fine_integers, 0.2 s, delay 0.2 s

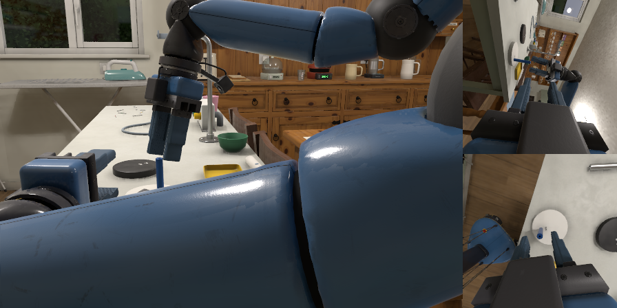R 656 -132 97, 11 23 -97, 89 -46 -1, 44. L 603 75 121, 36 -93 0, 0 0 100, 36. Camera 287 417 266, 39 -88 -26, -91 -41 0
65563,-13205,9687,-25449,-15555,-3307,4422,60344,7492,12141,15498,2917,2937,3579

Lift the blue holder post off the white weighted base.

66021,-12248,5428,-25460,-15564,-3352,4422,60343,7493,12117,15495,2916,2935,3579
